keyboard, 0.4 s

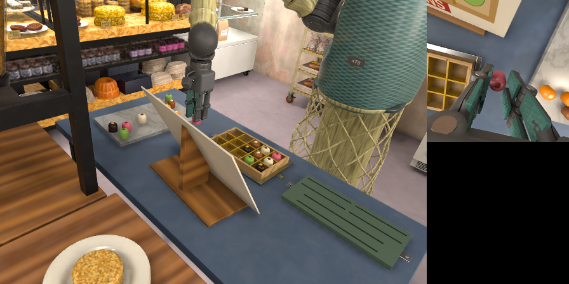R -6 485 916, 0 100 0, -68 0 73, 25. Camera 586, 5 54 84, 100 -10 0

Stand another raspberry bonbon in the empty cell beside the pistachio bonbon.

> d77 f1 s45 q1 x3
